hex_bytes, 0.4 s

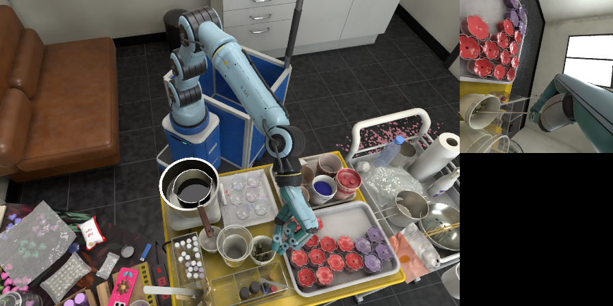R 126 730 213, -49 62 -61, 83 11 -55, 0, tips 18 47 147, 20 60 149, 7 54 74, -12 51 67, -26 50 61. Camera 1784, 0 83 56, 100 0 0

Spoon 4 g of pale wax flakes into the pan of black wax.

7D582286AA5F85F920FFF800800800800800800800800800800800800800800800
